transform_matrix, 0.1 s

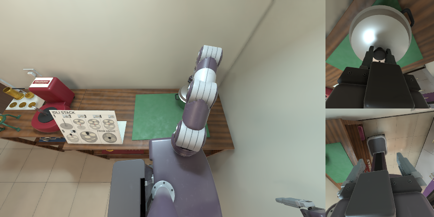R 337 -95 434, 0 0 -100, 0 -100 0, 94. L 230 627 187, -3 -1 -100, 61 -80 -1, 35. Base. Head 85 60. Camera -53 69 921, 4 49 -87, 100 -9 0
right matrix: 1.000 0.000 -0.001 0.337 0.000 -1.000 -0.001 -0.095 -0.001 0.001 -1.000 0.434; gripper: 0.094
left matrix: 0.795 0.606 -0.033 0.230 0.606 -0.796 -0.014 0.627 -0.034 -0.009 -0.999 0.187; gripper: 0.035
base: 0.000 0.000 0.000
head: 1.482 1.055

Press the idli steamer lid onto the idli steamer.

right matrix: 1.000 0.000 -0.001 0.336 0.000 -1.000 0.000 -0.095 -0.001 0.000 -1.000 0.434
left matrix: 0.795 0.606 -0.034 0.229 0.606 -0.795 -0.011 0.627 -0.034 -0.012 -0.999 0.180; gripper: 0.000
